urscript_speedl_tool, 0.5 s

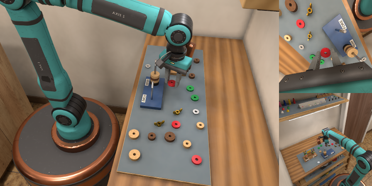R 129 601 666, 0 100 0, -85 0 53, 32. Camera 712, 0 71 71, 100 0 0

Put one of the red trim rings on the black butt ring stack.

speedl(in_tool([-0.045, 0.148, -0.107, 0.01, -0.01, 0.49]), a=5)
rq_move(205)
